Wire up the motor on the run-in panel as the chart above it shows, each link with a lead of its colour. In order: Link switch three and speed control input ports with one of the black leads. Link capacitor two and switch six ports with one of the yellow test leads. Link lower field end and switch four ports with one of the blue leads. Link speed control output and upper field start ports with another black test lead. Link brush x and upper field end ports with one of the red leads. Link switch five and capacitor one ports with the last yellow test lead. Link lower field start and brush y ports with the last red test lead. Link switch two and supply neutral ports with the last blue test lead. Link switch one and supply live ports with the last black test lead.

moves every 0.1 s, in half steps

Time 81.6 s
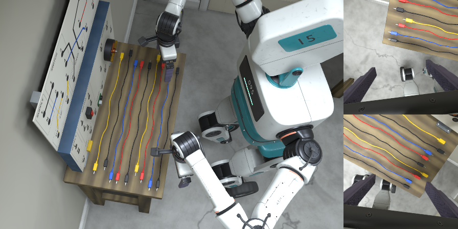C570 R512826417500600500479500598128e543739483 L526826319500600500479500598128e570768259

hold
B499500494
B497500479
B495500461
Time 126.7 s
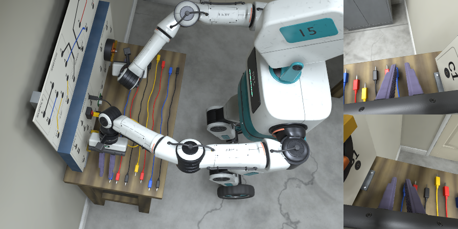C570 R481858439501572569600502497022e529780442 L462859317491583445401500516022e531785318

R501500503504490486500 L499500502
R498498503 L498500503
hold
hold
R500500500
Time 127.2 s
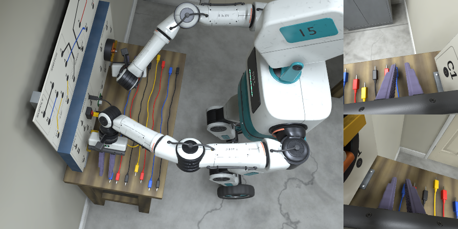C570 R481858440502571570600497500022e529780441 L462859317491583445401500516022e531785319

R500502500 L500502500500502500500
R500510500502498501500 L502510501500510500500
R499520497 L502518501500518500500
R499520497502498501500 L500520500500514500500
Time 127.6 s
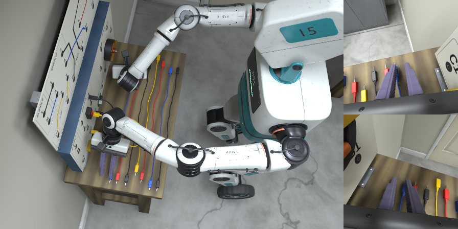C570 R481861439501571571600497501022e529782440 L462862317486583446403500524022e531785315

R500516500 L499516502
R497510501 L498508503
R495506501 L496508502
R490506501 L491508504
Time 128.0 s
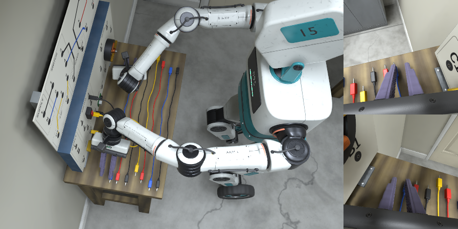C570 R481862439500570571600498502022e529783439 L461862317486583445403500525022e531785315

R487504502 L486506504
R489494503 L489496503
R497484501499500502500 L496484502
R508480498494504506500 L509482501500496500500
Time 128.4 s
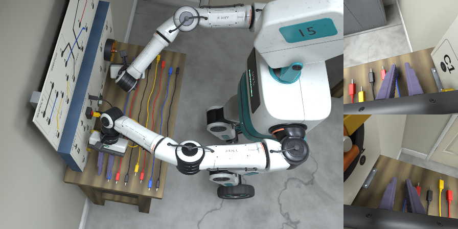C570 R479860440500571571600499501022e529783439 L460860318486583446403500525022e531785317

R518488492490508510500 L520490498500488500500
R520494493487508511500 L522496499500486500500
R519494495487508511500 L519496499500488500500
R512496495492506507500 L514496499500492500500
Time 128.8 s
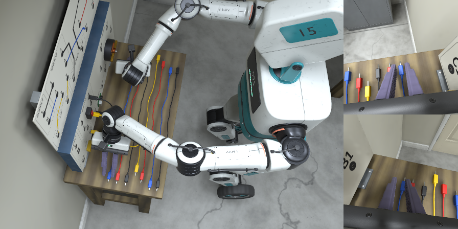C570 R483858438498577564600507495022e530777448 L464859318491583445401500516022e531784315

hold
hold
R501500503 L499500502
hold
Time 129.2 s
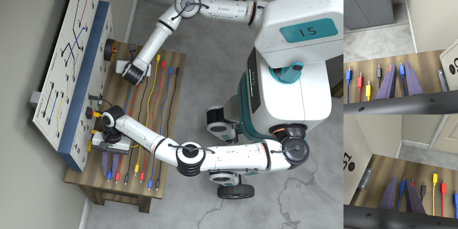C570 R484858438498577563600507495022e530777448 L465859318492583445401500515022e531784315

hold
R495508504507496495500
R489514507514490492500
R487516506517488491500
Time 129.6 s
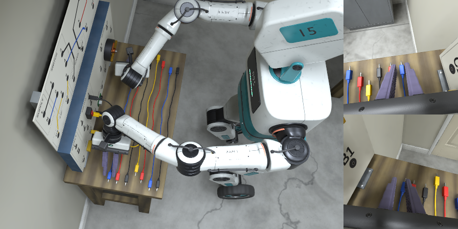C570 R482860439498573568600503500022e529779445 L465859318492583445401500515022e531784315

R490514506514488492500
R495516504
R496514502503498499500
R497512501
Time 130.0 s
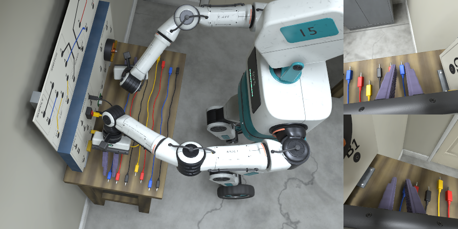C570 R481862440497569573600500504022e529783440 L465859318492583445401500515022e531784315

R496512500
R492512502
R490508501
R493498500
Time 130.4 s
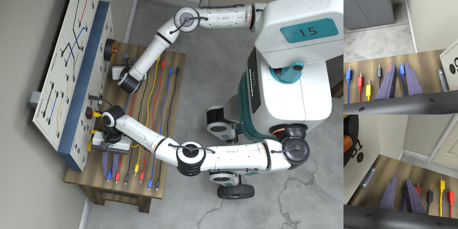C570 R479862440498569573600499504022e529783439 L465859318492583445401500515022e531784315

R496486500496500502500
R508482498493504508500
R519486495490508510500
R522492494487508511500
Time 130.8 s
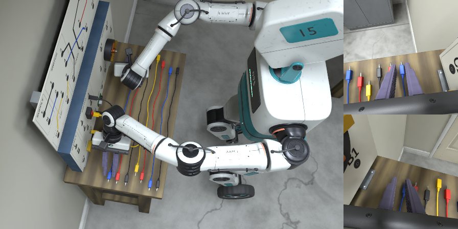C570 R481859440496572569600504501022e529779444 L465859318492583445401500515022e531784315

R519494495485508510500
R511496497
R504498498497502501500
hold
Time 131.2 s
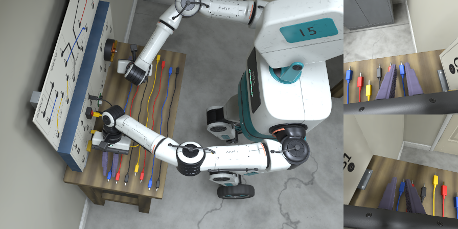C570 R484858439495576564600509497022e530776449 L465859318492583445401500515022e531784315

hold
R500504500504504498500
R500508500506508494500
R501510498509512492500
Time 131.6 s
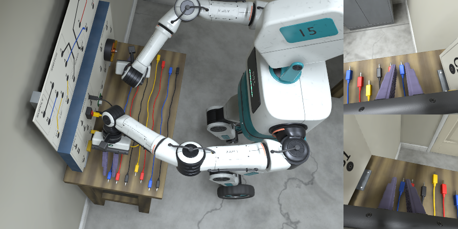C570 R484859439501574567600506493022e529778446 L465859318492583445401500515022e531784315

R502510497510514490500
R503510495510514490500
R501508498508510493500
R501504498
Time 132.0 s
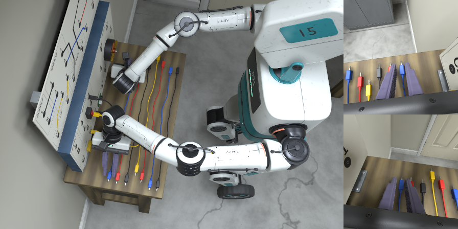C570 R484861438512569571599500484022e530786435 L465859318492583445401500515022e531784315

hold
R500500500500500500500
R499500502
hold
L500502500
